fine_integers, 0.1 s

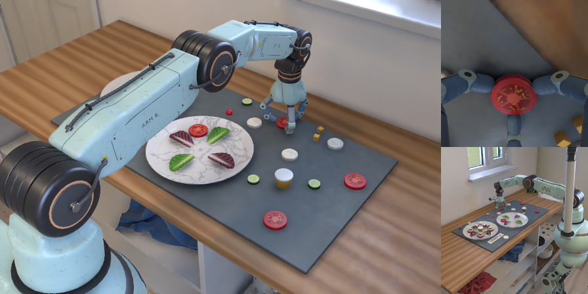R 692 20 14, 1 1 -100, 27 -96 -1, 48, tips 0 -34 135, 27 15 132, -27 15 133. Base. Camera -267 -574 829, 59 51 -63, 65 -76 -2
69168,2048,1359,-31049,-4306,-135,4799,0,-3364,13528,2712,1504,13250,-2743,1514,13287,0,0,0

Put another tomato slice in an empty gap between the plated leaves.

69058,1948,1959,-31135,-4315,-121,3299,0,-3157,13546,2325,1315,13166,-2426,1411,13206,-5,-24,-1
